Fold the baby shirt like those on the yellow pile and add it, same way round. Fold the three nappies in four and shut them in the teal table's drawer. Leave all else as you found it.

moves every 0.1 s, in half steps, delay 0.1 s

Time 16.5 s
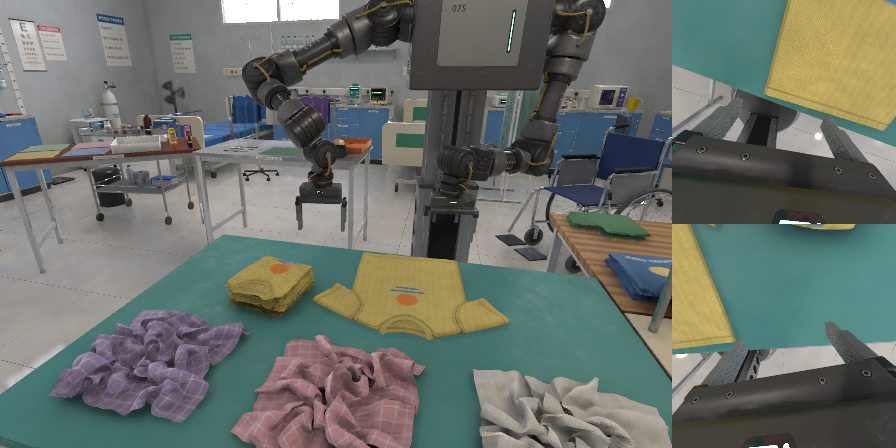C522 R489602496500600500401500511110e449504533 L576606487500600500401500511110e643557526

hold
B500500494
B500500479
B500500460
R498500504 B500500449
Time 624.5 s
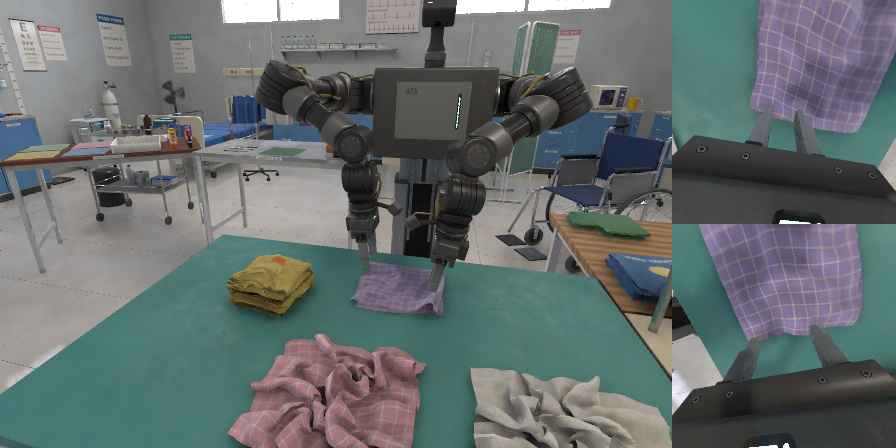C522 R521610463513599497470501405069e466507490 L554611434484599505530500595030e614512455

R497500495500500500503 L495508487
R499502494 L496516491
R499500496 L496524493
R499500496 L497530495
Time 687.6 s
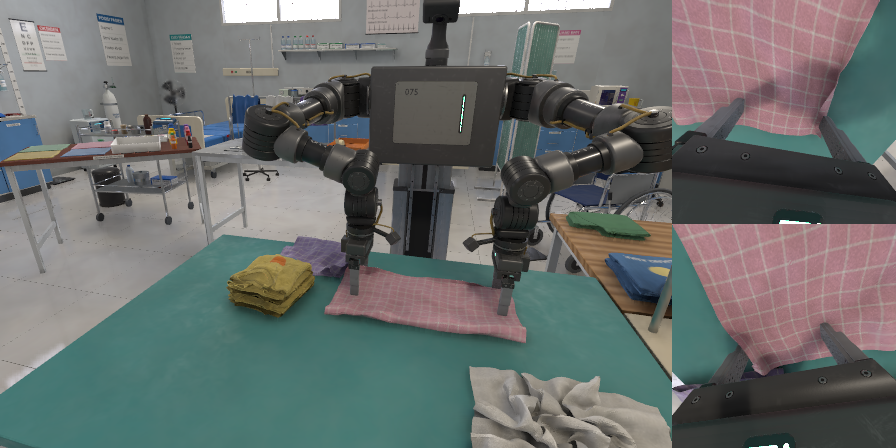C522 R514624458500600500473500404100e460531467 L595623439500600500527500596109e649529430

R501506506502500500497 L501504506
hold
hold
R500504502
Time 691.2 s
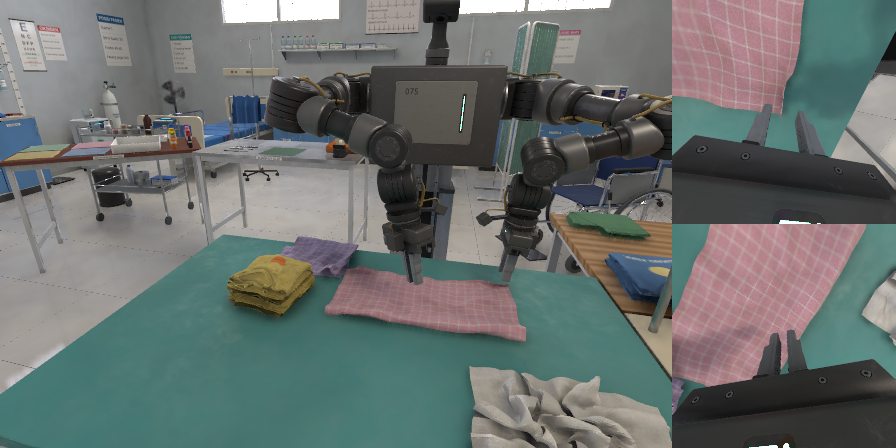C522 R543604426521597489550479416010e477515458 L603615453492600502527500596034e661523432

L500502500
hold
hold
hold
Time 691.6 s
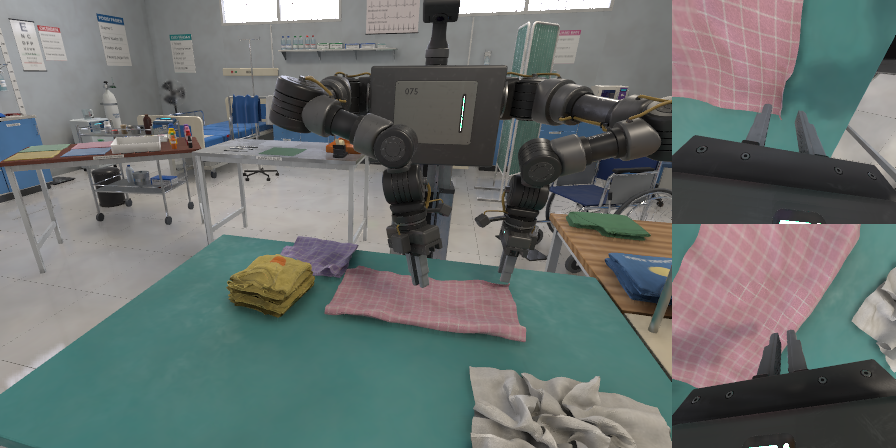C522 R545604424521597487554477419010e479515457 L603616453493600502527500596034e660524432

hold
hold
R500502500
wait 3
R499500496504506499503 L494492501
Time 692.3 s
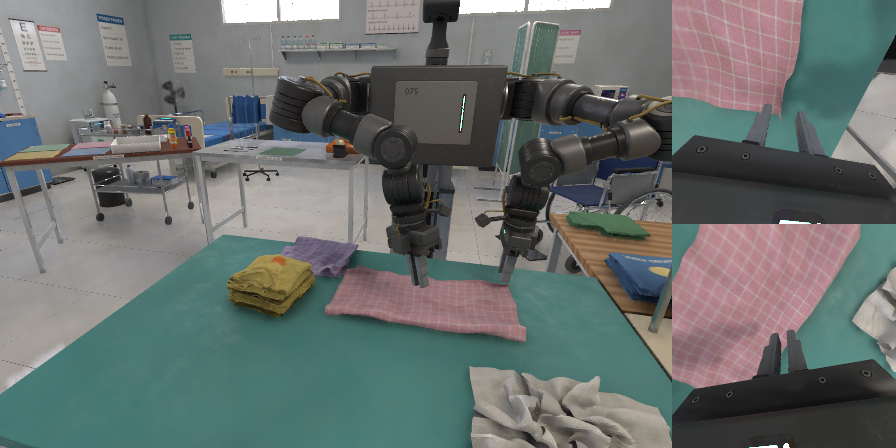C522 R545604424521597487554477419010e479515458 L603616453493600502527500596034e660524432

R497502488506512500506 L488484503500500502503
R497504480511520501500 L480478503501500506500
R498506476513526501504 L474476504502500508503
R502506475513532503500 L470478503
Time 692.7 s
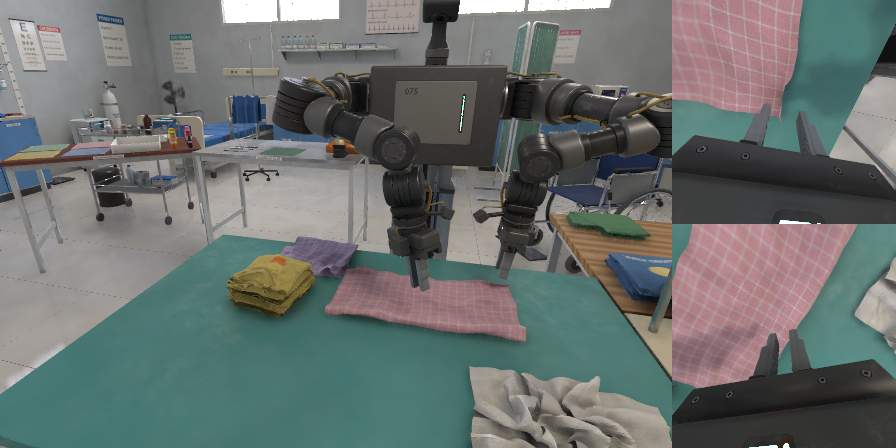C522 R544605422520598490547482414020e480515457 L600613454491600503527500596040e659522432

R500508475513534503504 L464482505501500504500
R500508475513534503500 L456490505
R499508480513534503500 L448496507500500502504e444496489
R502510485512534505500 L436500510e427496488
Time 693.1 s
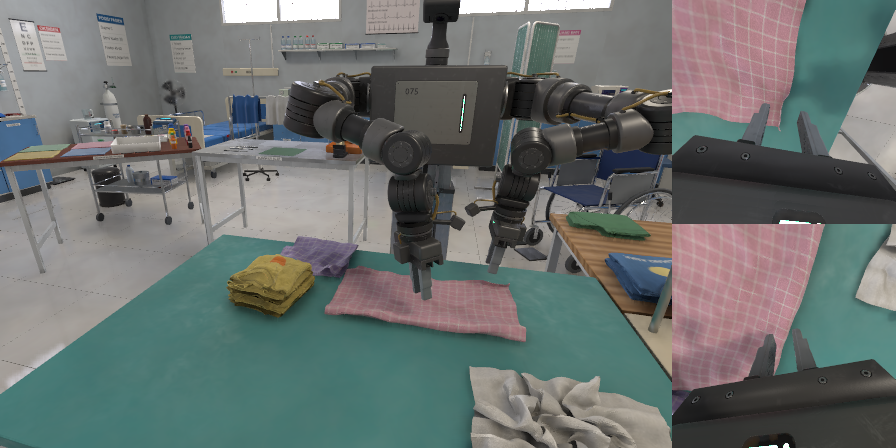C522 R544606417517598495527490404024e486517456 L593610454488599503527500596044e655520431

R501512489510534506505 L426502510
R502512491509534504500 L418500510
R502512491509536504500 L414502509498500500504
R502514491507536504500 L414502509
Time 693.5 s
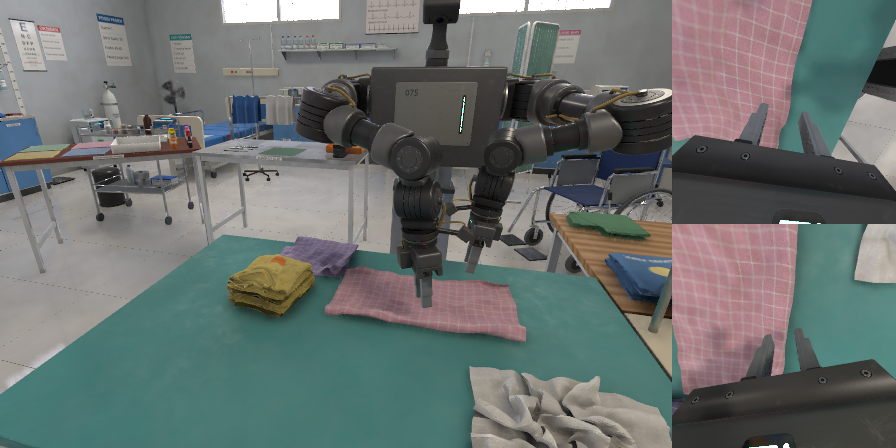C522 R545608415513599498506498400029e492520455 L580611456488599503527500596048e640520428

R504514493507534504503 L420504510
R503516495505530505500 L432504509
R503518497505524505500 L444506506498500500500
R501520498505520503500 L457510503496500499500
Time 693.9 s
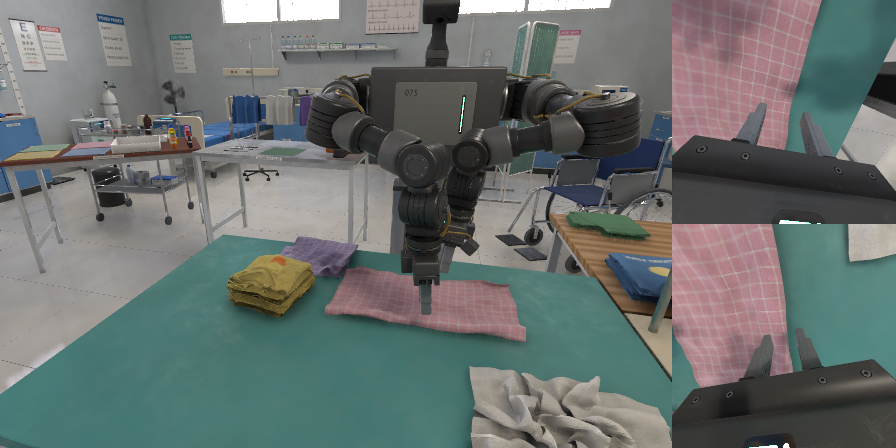C522 R545611413510599500484502401032e497523454 L565611458488599503527501596048e625522429

R502522500505516503500 L468518502495500497500
R502522500505512503500 L480522501495500495500
R500518500505508503500 L486522501496500493500
R502510500 L494514501497500495500
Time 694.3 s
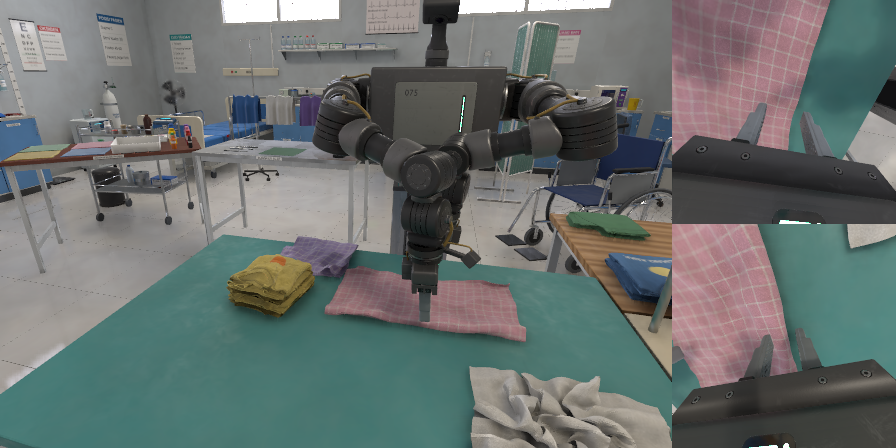C522 R546615413508600503475505403032e501526454 L559615458491600500527503596048e616524430

R500504500500502500500
L500502500
hold
hold
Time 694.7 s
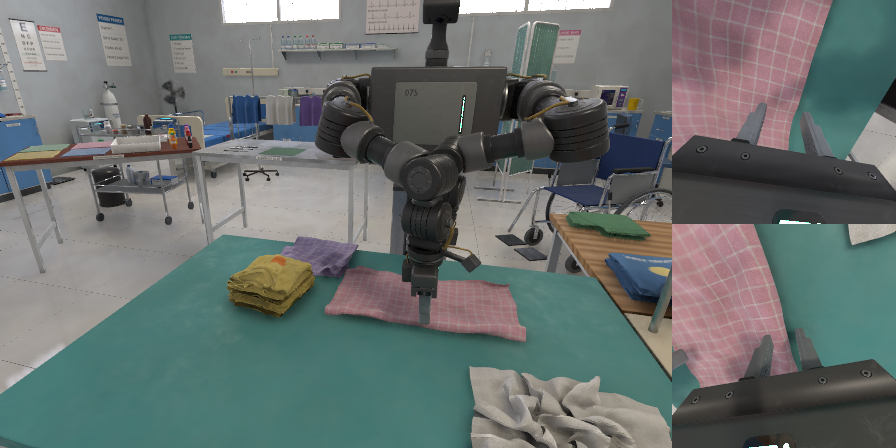C522 R546616413508600503473505404032e503527454 L559616458492600499527503596048e613525431

R500506502 L500506500
R503514503 L498512500500500498500
R503520505500500502500 L499520502499500496500e484504504
R503524505 L499522502499500496500e479508507
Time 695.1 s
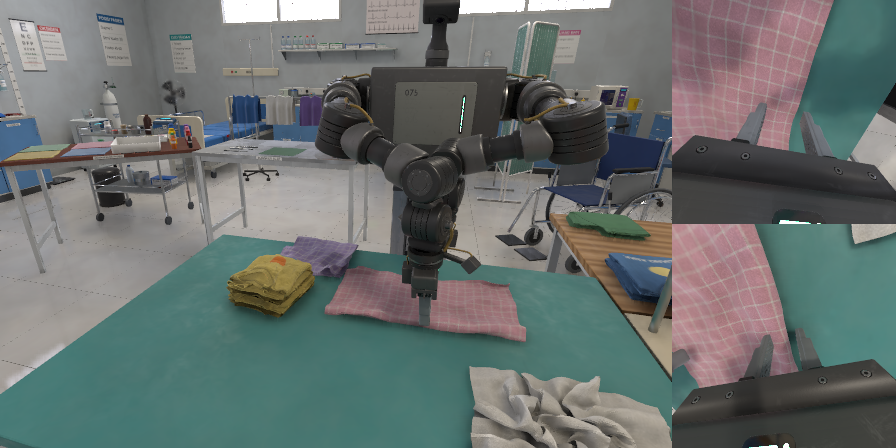C522 R546618414508600503473505404032e503528454 L559618458493600499527503596048e612526431

R501522506501500504500 L500522502499500496500
R501518506 L500518500
L500510500500500498500
hold
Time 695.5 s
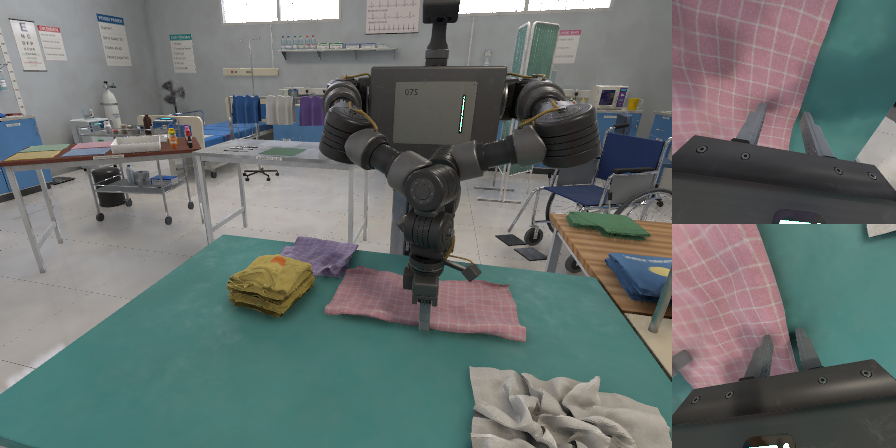C522 R546622415506600504473505404032e505530454 L559621458495600498527503596048e610527432

hold
hold
R500500500
R500502500 L500502500
R500504500 L500504500
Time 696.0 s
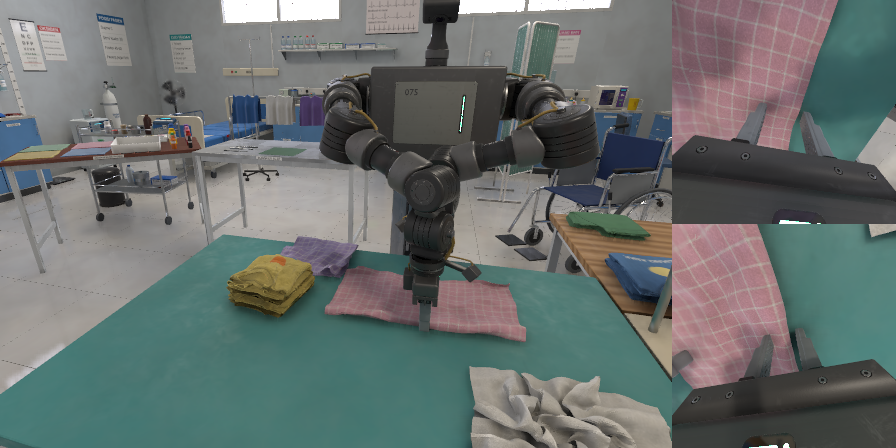C522 R547622415506600504473505404032e505530454 L559622459496600498527503596048e609528432

R500506502 L500506500
R500506500 L500506500
R500504500
R500504500 L500504500
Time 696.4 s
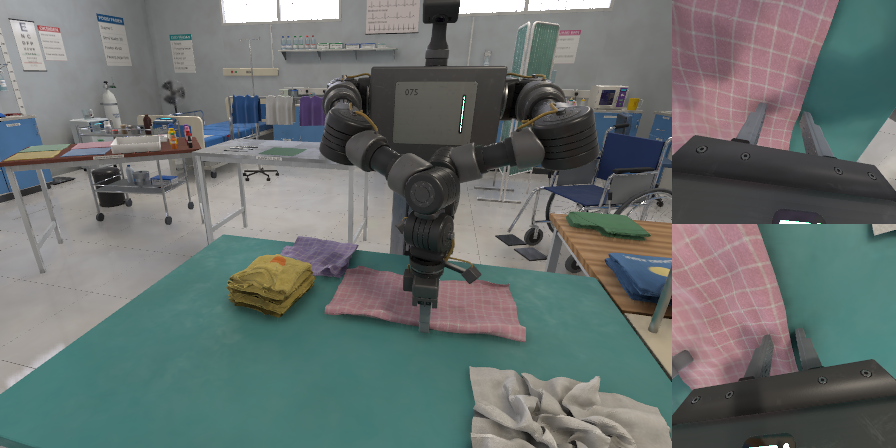C522 R546623415506600504473506404032e505531455 L559623459496600498527503596048e609528432

R500504500 L500504500
R500506500 L500506500500500500496
L500504498
L499504496500500500496
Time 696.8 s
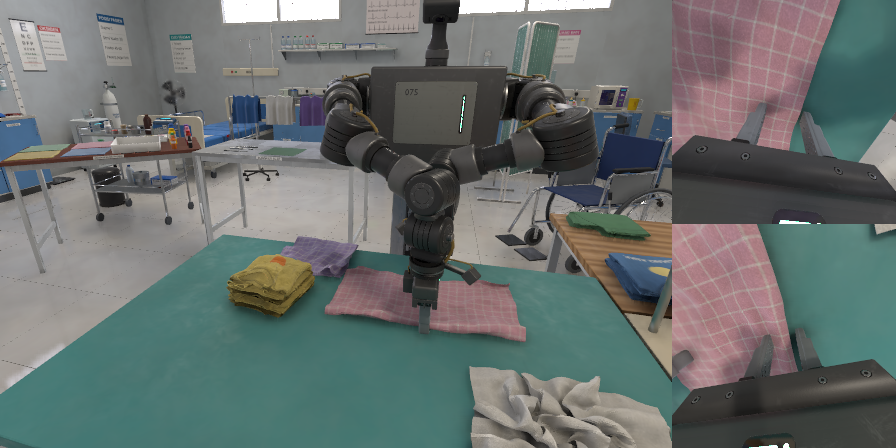C522 R547623415506600504473505404032e505531455 L559623459496600498527503596044e609529432

L499504496
L499504496500500500495
L499504494
L499504494500500500496
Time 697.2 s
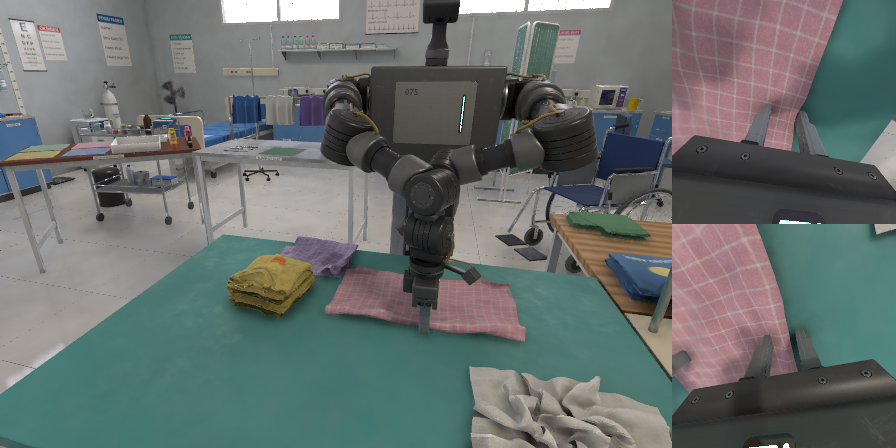C522 R547623415506600504473505404032e505531455 L558623458496600498527503596036e609529432

R500504500 L499504494
R500504502500500500496 L499504496500500500496
L499504496
R501504504502500500495 L499504496500500500496
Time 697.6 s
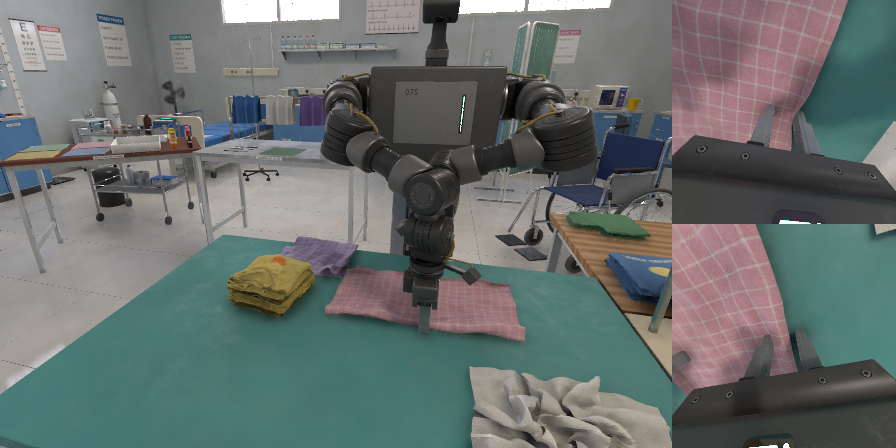C522 R547623415506600503473505404029e505531455 L558623457496600498527504596027e609529432

L499504494
R501504506502500500496 L499504496500500500496
R502504508 L499504496
R501504506500500498495 L499504496502500500495
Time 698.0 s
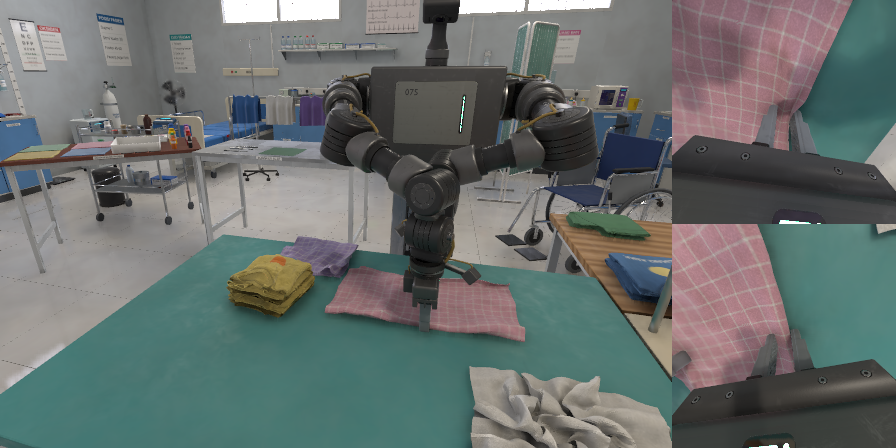C522 R547623415506600504473505404020e505532455 L558623456496600497527504596020e609529432

R502504508
R501504504500500500495 L499504496502500500496
L499504496
R500504502500500500497 L500506494500500500496
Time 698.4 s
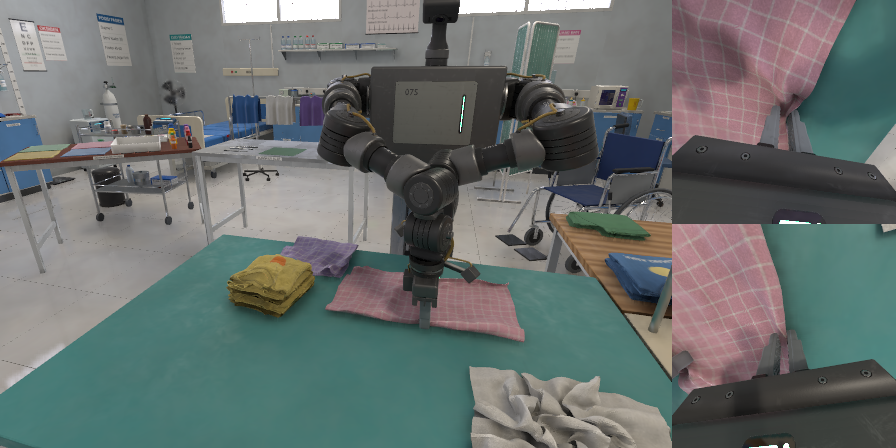C522 R547623416507600503473505404011e504532455 L558623456496600498527503596013e609529432

R501504504
R501504504500500500497 L501504496500500500497
R501504504 L499504494
R501506504
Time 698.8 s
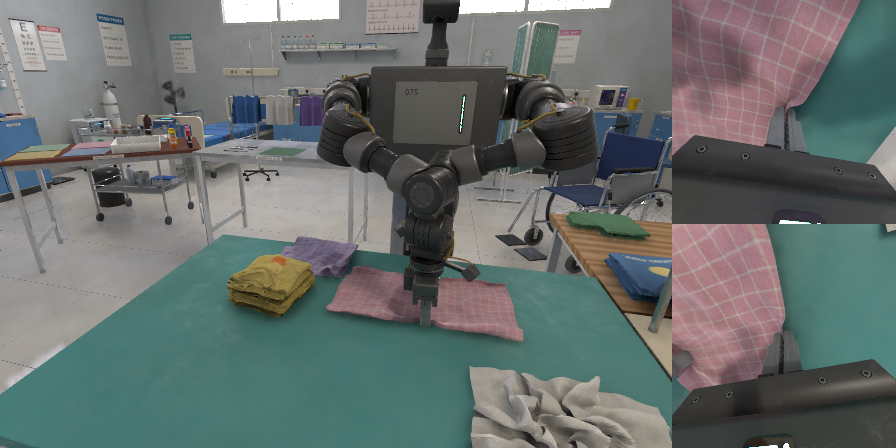C522 R547623417507600503473505404002e503532455 L558623455496600498527503596002e609529432

R501504504 L499504494
hold
hold
hold
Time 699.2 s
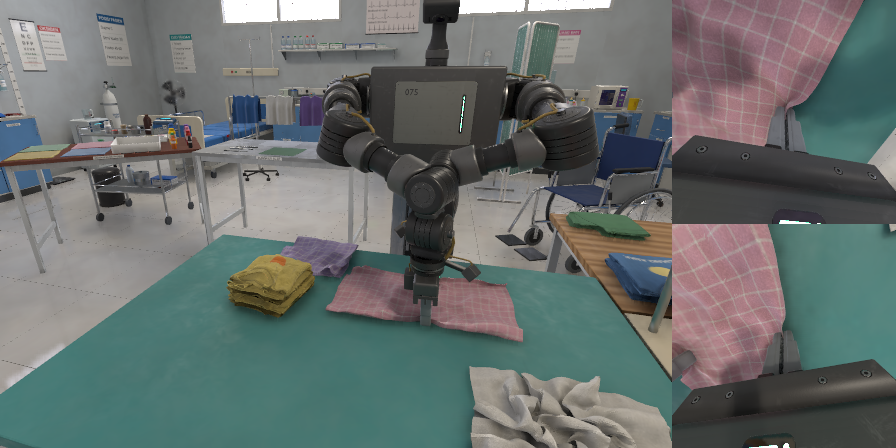C522 R548623418506600503473505404002e503532455 L557623455496600498527503596002e609529432

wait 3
R498504500502500500504 L500502498500500500505
R498502500502500500507 L500500500500500500507
R498498500 L500498500
R500496498500500500507 L500496502500500500508
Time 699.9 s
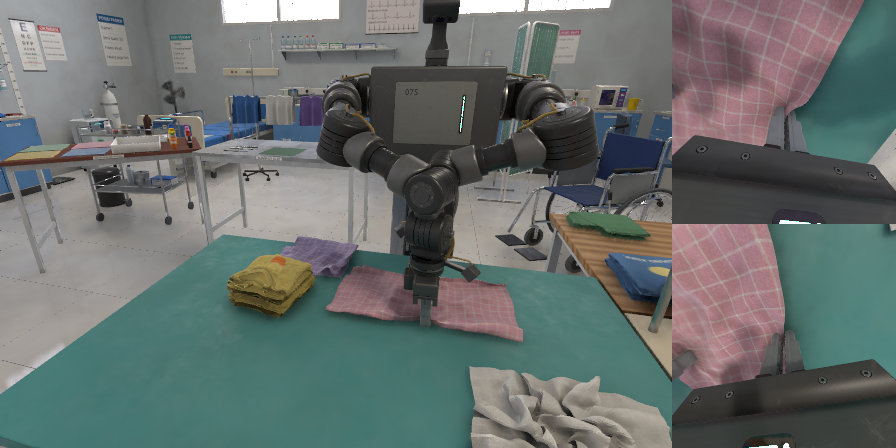C522 R547623417507600504473506404008e503532455 L557623455496600498527503596008e609529432

R499494496 L501494504
R499494496500500500509 L501494506500500500511
R499494494 L502496508499500502500
R498496492500500500508 L503496512499500502510
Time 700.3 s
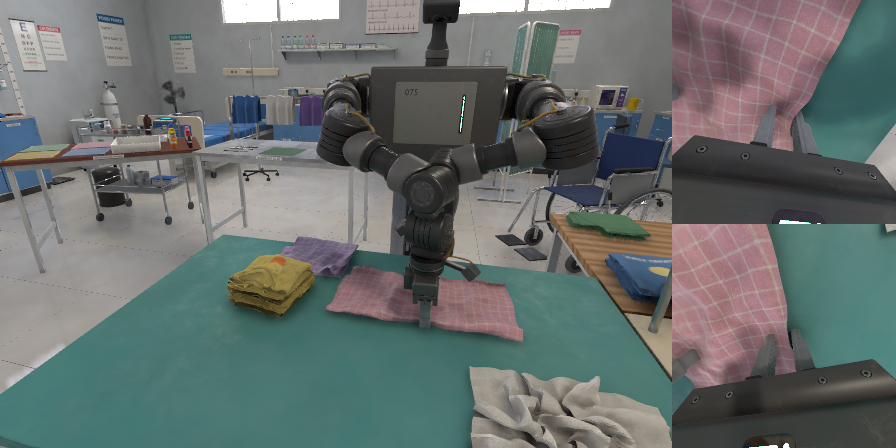C522 R547623417507600504473506404024e503531455 L558622455496600498527503596027e609528432

R498498490 L505498513498500500500
R498498490 L506496515498500500504
R496496491 L504496517
R495490489498500500504 L505496519
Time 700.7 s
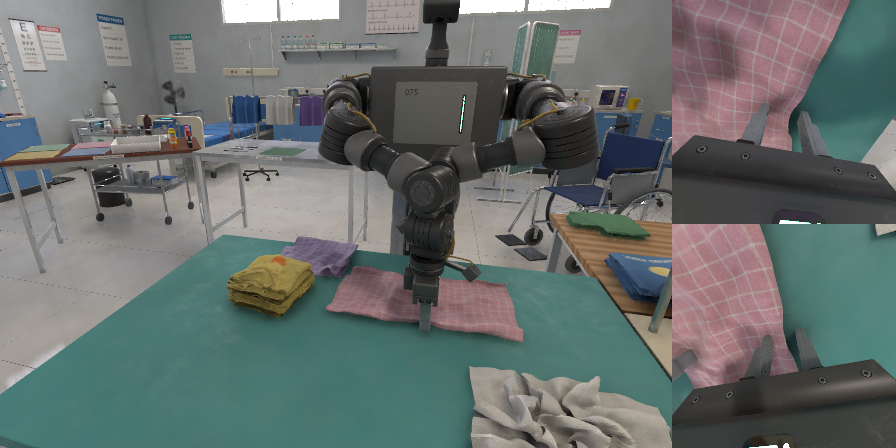C522 R547622415507600504473506404032e504531455 L558622457495600497527505596041e609528432

R496480491 L508494523
R494468491500500498500 L511492526500500500503
R492460494e484466496 L513486526500500502500e502486500
R489456497499500496500e474458496 L515484519501500504500e505476497
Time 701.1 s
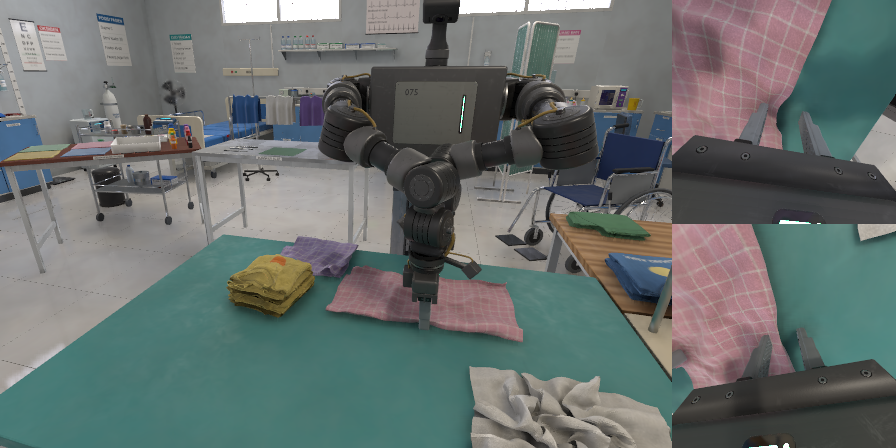C522 R546619413507600504473505404036e504529454 L560621461495600496527505596044e609528432

R483456513497500497500 L521474509503500503500
R472456530497500495500 L527466501503500503496
R465462548e410472512 L532462496503500503500
R457470560497500497500e407466517 L538466495503500503495
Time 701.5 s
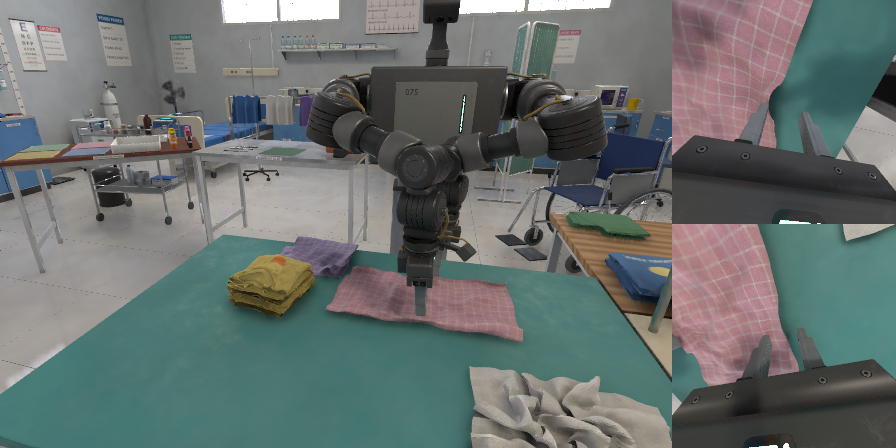C522 R543611415509600502473505404036e495522454 L563616464492600497527505596044e612523431

R456484571e413472516 L545478491505500503500
R456492577498500499500 L552488485
R452502586 L559498481502500500500
R450504595500500500497 L564498478501500498496
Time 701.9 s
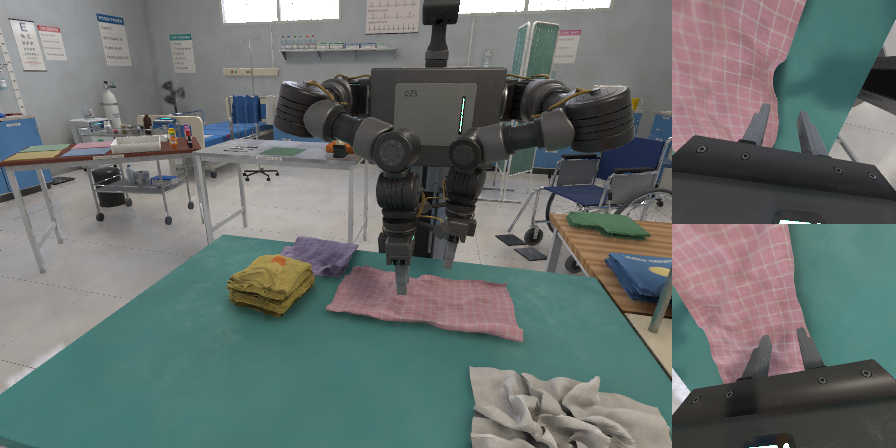C522 R535607428511599500473503404036e479517457 L571612462490600499527503596039e623520429

R448508604500500502500 L568500477
R447506608 L572500474
R449508608499500502500 L574502473
R452510603e446502530 L572502474500500500497e587492509
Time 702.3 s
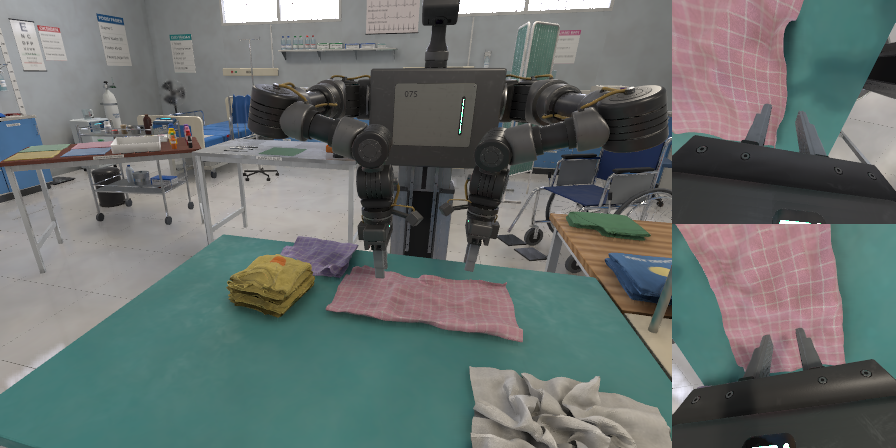C522 R525608446510599499473502404033e464519463 L584611458491600500527502596035e638519428

R458512593501500504500e455504526 L566500475501500498500
R460512580501500504500e464504521 L558500477
R468514562501500504500 L547502482
R474516546499500504500e489498507 L537504484500500498500
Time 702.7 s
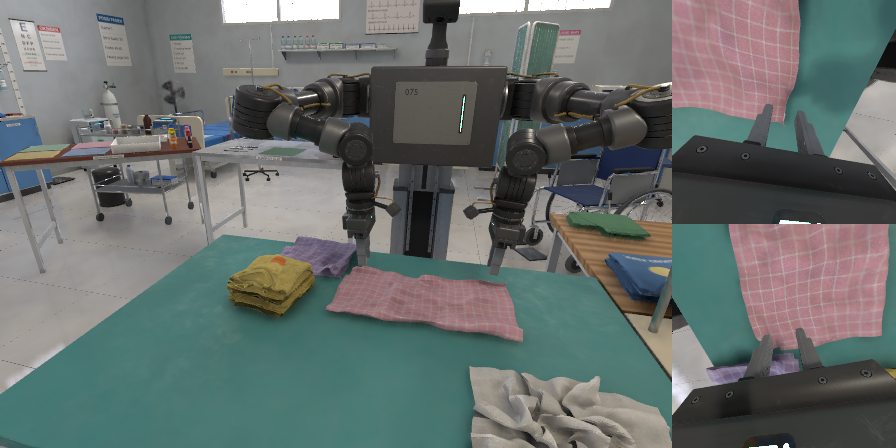C522 R517610464508600498473501404033e454520469 L596612453492600501527501596032e652518430

R483518529500498506500e509492496 L528510487499500494500
R486524520500500508500e518498489 L520520491498500492500
R491526515500500508500e517508487 L515526494498500492500
R494522510502500508500 L511524495496500493500
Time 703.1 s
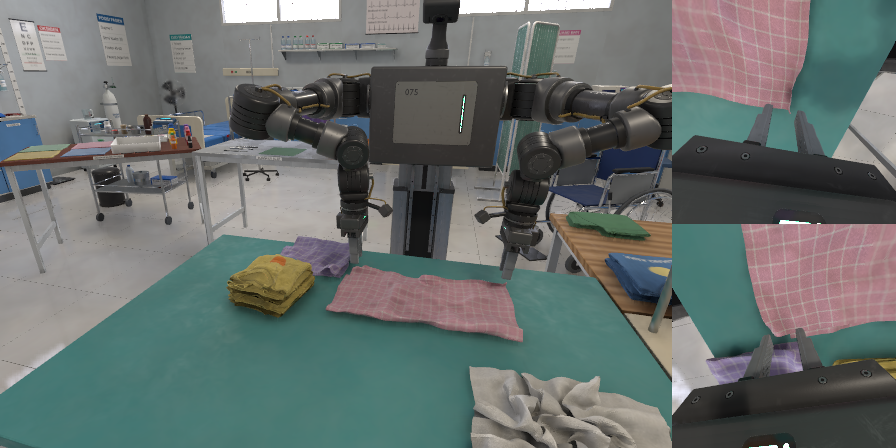C522 R513613470504600498473499404033e454520469 L602613450495600500527501596032e657518431

R497512505
L502506500
hold
hold
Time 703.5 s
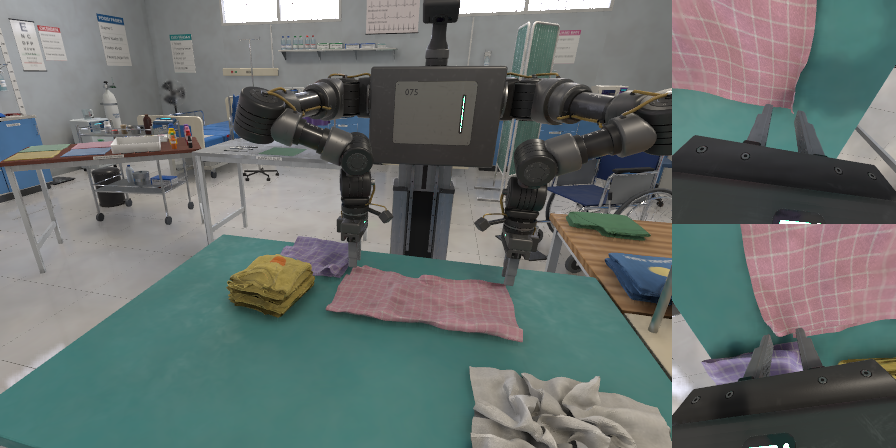C522 R512616472501600498473499404033e457521467 L604617450498600499527502596032e656520431

R502504501 L497502505
R507506504500500502497 L494506510500500498497
R510512508 L493510512
R510514508 L493512512
R508518506500500502500 L495514512
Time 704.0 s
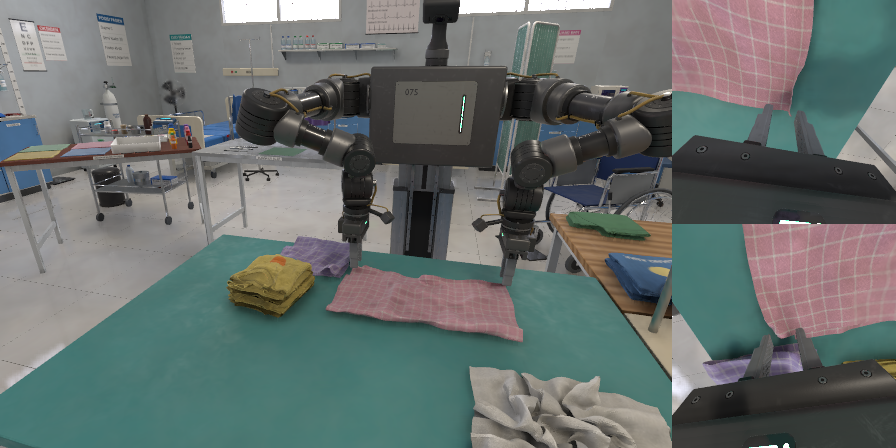C522 R513617472500600499473499404031e458522467 L603618451499600498527502596029e653521430

R507518502 L496518509500500498500
R504518499 L497518505
R502516500 L499516502
hold
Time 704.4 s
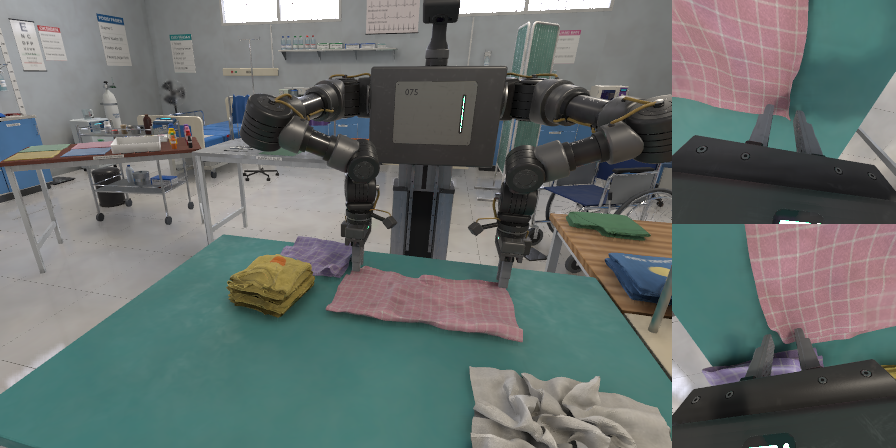C522 R514620473499600499473499404030e461525466 L602621453500600498527502596029e651524430

R500504502
L500500500
hold
hold
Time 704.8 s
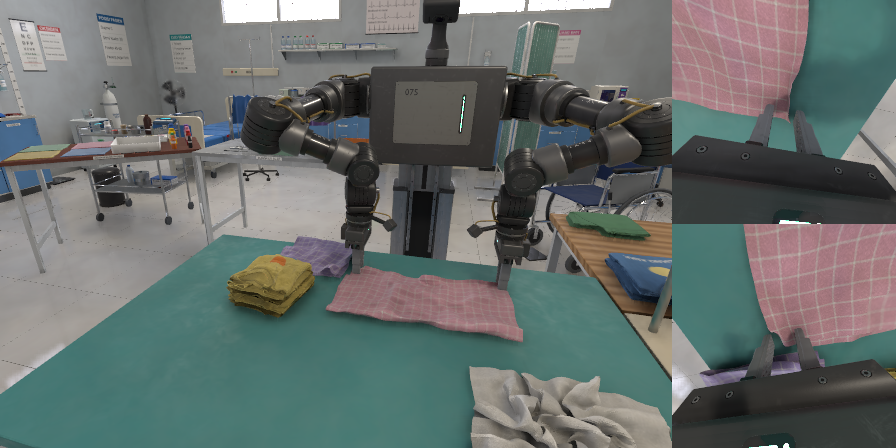C522 R514622473499600499473499404030e461526466 L602622453500600498527502596029e651525430

hold
R500502500 L500502500
R500504500 L500504500
L500506500
R500504500 L500506500
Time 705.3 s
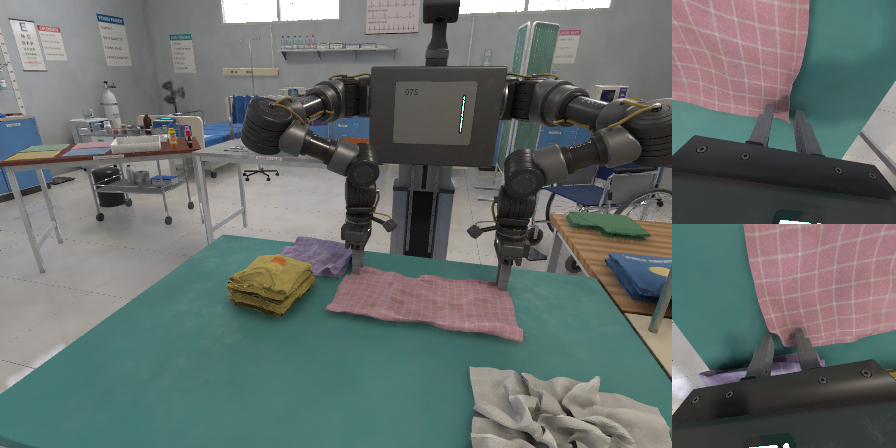C522 R514622473499600499473499404030e461527466 L602622453500600498527502596029e651526430

hold
R500504500 L500504500
L500504500
R500504500 L500506500500500500497
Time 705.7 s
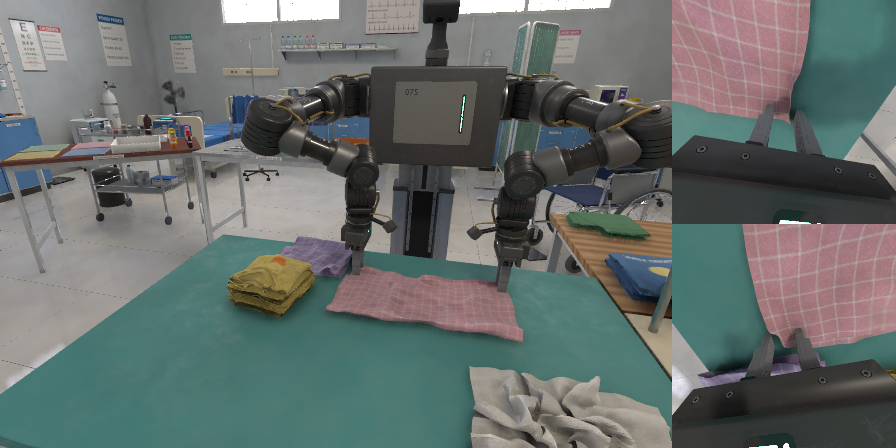C522 R514623473499600499473499404030e461527466 L602623453500600498527502596029e651526430

R500504500
R500504500500500500496 L500504502500500500497
R500504500 L500506502
R500504500 L500504502
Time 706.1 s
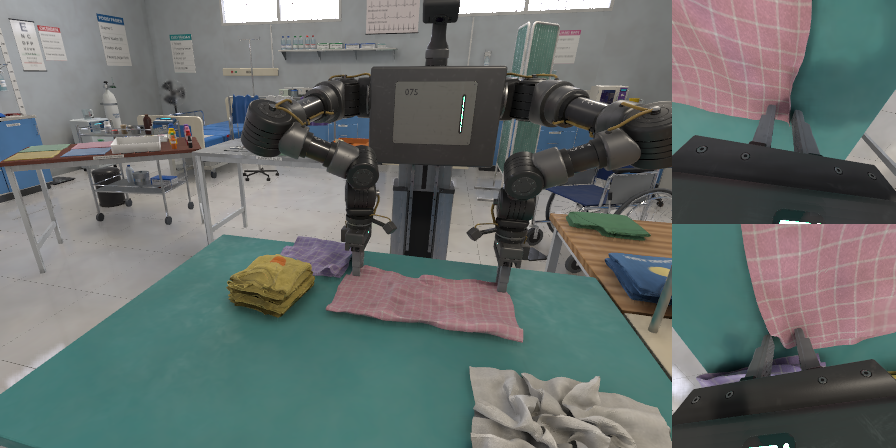C522 R514623473499600499473499404028e461528466 L602624453500600498527502596024e651527430

L500504502502500500500
R500504502500500500495 L500504502502500500495
hold
hold
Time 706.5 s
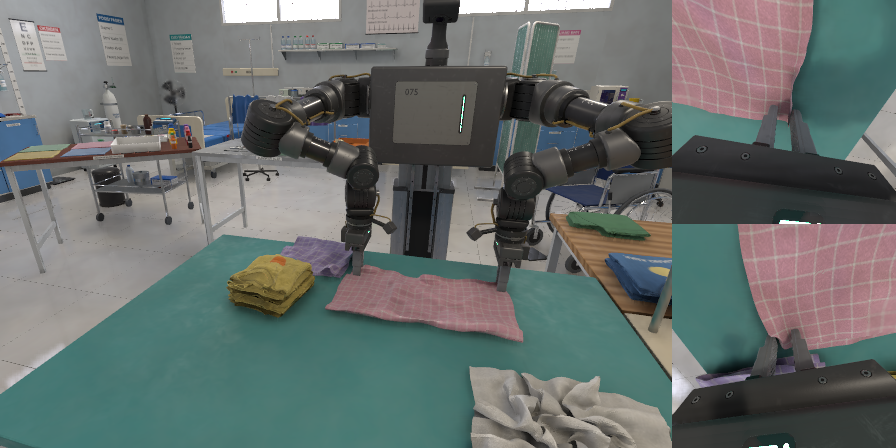C522 R514624473499600498473498404021e461528466 L602624453500600498527502596019e651527430

hold
R500504502502500500495 L500504502502500500496
hold
hold
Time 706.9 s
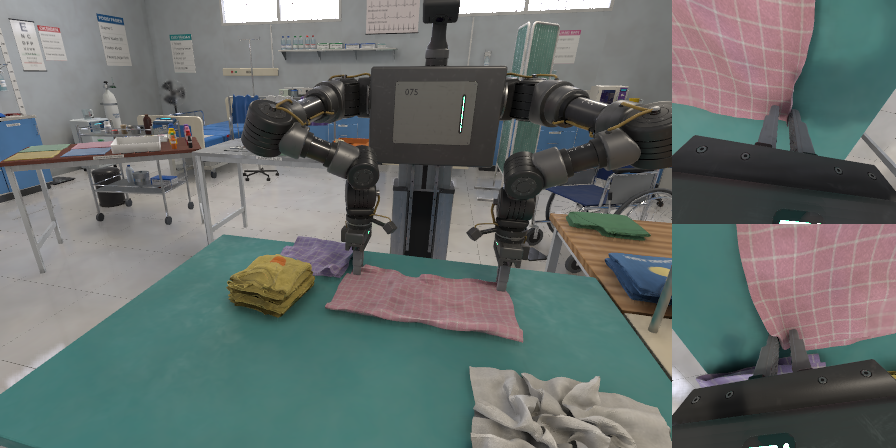C522 R514623473499600498473498404016e461528466 L602624453500600498527502596016e651527430

R500502500
R500502500500500500496 L500504500500500500496
R500504500
R500504502
R500504502502500500500
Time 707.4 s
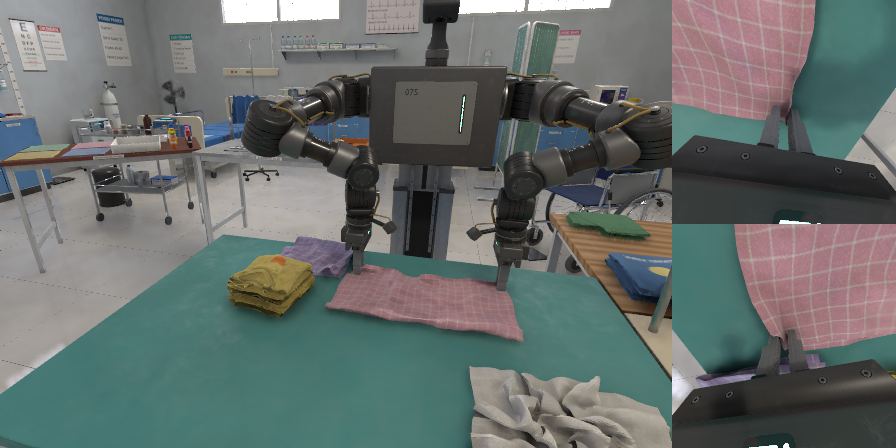C522 R514623473499600498473498404012e461528466 L602624453500600498527502596013e651527430

R500504502502500500496 L500504500502500500496
hold
hold
hold
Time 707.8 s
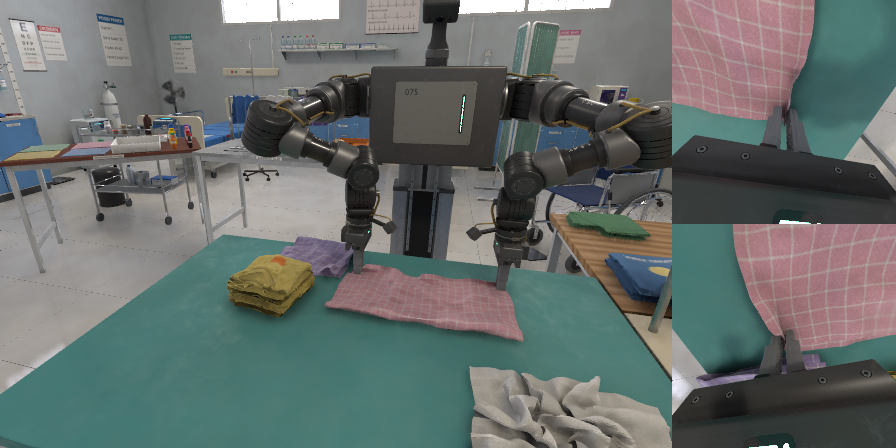C522 R514623473499600498473498404007e461528466 L602623453500600498527502596009e651527430

R500504500502500500497 L502504500500500500497
hold
R498502500502500500505 L502504500500500500503
R499504502500500500500
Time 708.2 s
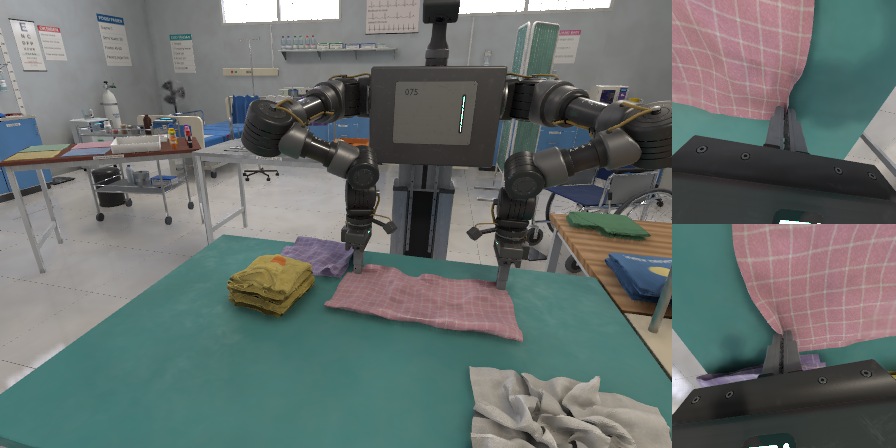C522 R514623473499600498473498404002e461528466 L602623453499600498527502596004e651527430

R500504500500500500495 L500506500500500500495
hold
L502504500
hold
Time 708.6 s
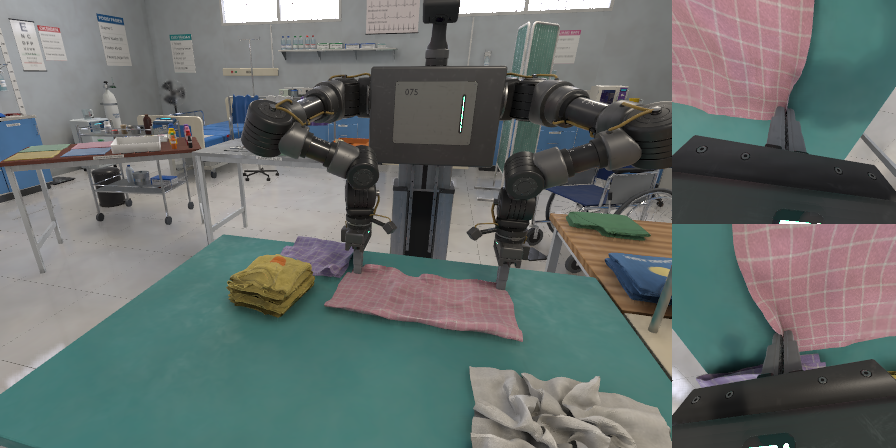C522 R514623473499600498473498404002e461528466 L602624453499600498527502596002e651527430

hold
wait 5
R498496500498500499500 L501498498499500502500
R496488499495500497500 L501490496497500505500
R493478496493500496500 L500478492496500507500
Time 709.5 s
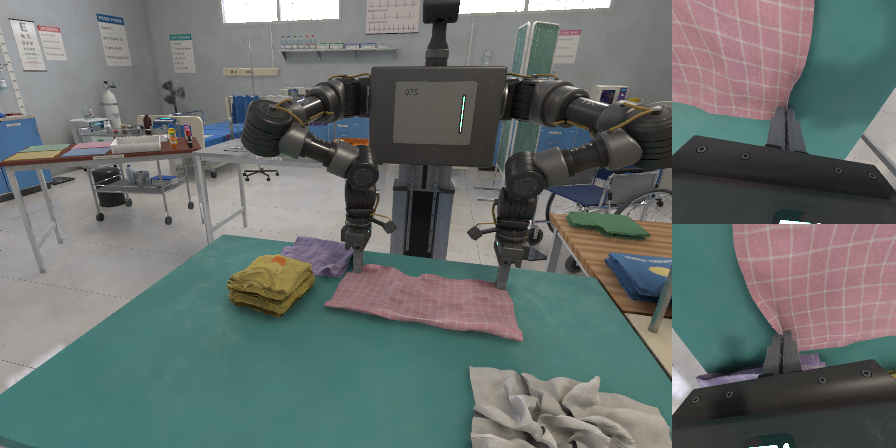C522 R514623473500600497473497404002e461528466 L602623452498600498527503596002e652527430

R492468494491500496500 L499468488494500508500
R492462492488500495500 L497464486492500510500
R493460489486500495500 L496462483492500510500
R492458484486500495500 L495458481492500510500
